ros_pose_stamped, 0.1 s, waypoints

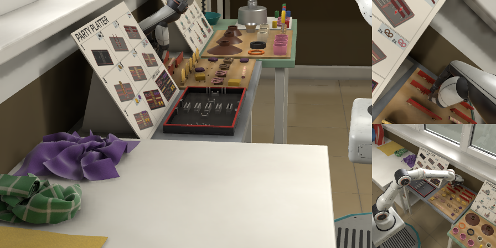R 790 -130 773, 0 -1 -100, 99 11 0, 0, tips 21 55 177, 23 77 179, 9 62 105, -14 57 94, -31 55 84. Base. Camera 169 1582 1266, 27 -89 -35, -96 -28 -4
pose: {position: {x: 0.7905, y: -0.1295, z: 0.7734}, orientation: {x: 0.667, y: 0.745, z: -0.002, w: 0.002}}
gripper: {position: 0.0000}
thumb: {thumb_x: 0.0210, thumb_y: 0.0550, thumb_z: 0.1771}
index: {index_x: 0.0230, index_y: 0.0770, index_z: 0.1789}
middle: {middle_x: 0.0089, middle_y: 0.0620, middle_z: 0.1055}
ring: {ring_x: -0.0140, ring_y: 0.0570, ring_z: 0.0937}
little: {little_x: -0.0307, little_y: 0.0554, little_z: 0.0843}
base: {forward: 0.0000, left: 0.0000, turn_left: 0.000}

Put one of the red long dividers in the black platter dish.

pose: {position: {x: 0.7904, y: -0.1299, z: 0.7727}, orientation: {x: 0.667, y: 0.745, z: -0.002, w: 0.001}}
thumb: {thumb_x: 0.0220, thumb_y: 0.0670, thumb_z: 0.1721}
index: {index_x: 0.0250, index_y: 0.0661, index_z: 0.1739}
middle: {middle_x: 0.0088, middle_y: 0.0610, middle_z: 0.1005}
ring: {ring_x: -0.0140, ring_y: 0.0570, ring_z: 0.0897}
little: {little_x: -0.0297, little_y: 0.0564, little_z: 0.0803}
base: {forward: 0.0005, left: -0.0008, turn_left: 0.000}
